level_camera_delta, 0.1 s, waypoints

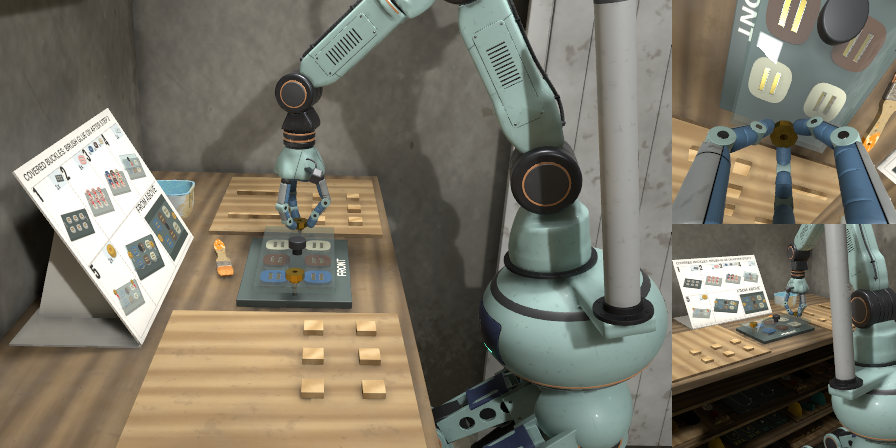R -57 476 1264, 1 100 0, -99 1 13, 26, tips 0 -21 147, 18 10 146, -18 10 146. Base. Camera 539, 1 36 93, 100 -3 0

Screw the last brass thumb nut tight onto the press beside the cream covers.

R499501500502599500486t500511496i487495494m514491492 B500500500
